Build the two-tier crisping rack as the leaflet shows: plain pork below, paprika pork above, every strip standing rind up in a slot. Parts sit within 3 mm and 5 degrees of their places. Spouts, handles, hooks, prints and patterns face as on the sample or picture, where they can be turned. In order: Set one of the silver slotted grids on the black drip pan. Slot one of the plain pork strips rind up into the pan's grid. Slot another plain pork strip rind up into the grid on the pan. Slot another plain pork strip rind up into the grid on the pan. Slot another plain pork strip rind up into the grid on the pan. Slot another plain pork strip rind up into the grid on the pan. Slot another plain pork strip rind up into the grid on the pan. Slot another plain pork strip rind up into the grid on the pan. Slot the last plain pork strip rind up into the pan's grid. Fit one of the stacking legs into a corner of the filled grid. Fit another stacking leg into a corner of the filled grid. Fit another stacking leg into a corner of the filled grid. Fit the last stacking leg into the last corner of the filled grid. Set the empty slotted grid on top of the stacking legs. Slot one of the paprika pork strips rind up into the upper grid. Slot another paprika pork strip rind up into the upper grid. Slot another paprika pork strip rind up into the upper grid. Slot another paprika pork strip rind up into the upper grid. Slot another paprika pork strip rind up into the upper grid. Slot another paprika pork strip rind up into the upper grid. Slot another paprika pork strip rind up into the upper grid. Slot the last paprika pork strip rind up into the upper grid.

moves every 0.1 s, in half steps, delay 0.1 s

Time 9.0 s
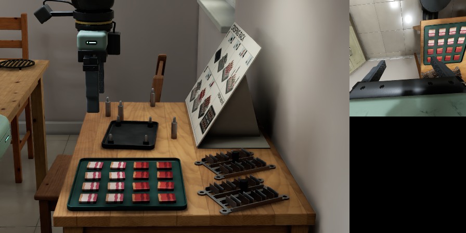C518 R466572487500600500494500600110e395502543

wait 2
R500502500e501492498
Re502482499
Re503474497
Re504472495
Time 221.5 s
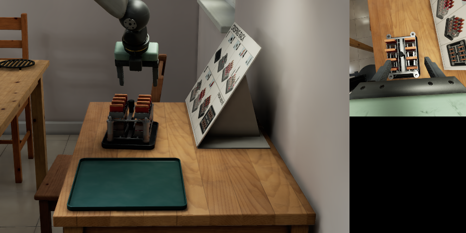C518 R476597617502588548600500497080e402496572

R499494498494500500500
hold
hold
hold
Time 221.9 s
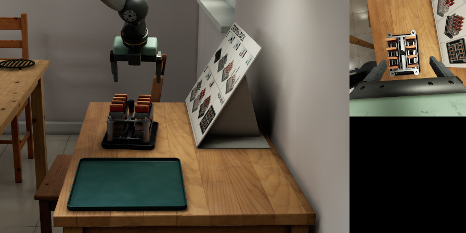C518 R476596617502590544600500497105e400494575

hold
hold
hold
hold
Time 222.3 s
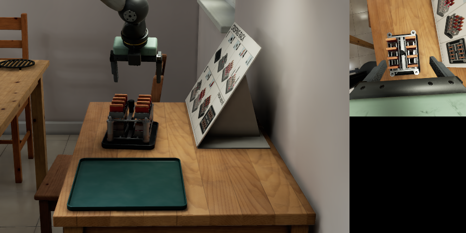C518 R476596617502590544600500497105e400494574

hold
hold
hold
hold
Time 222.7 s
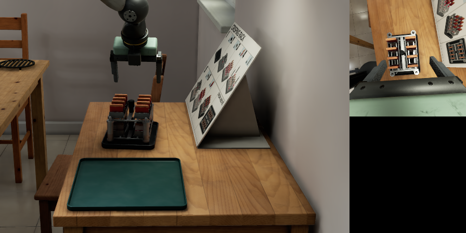C518 R476596617502590544600500497105e400494574

done
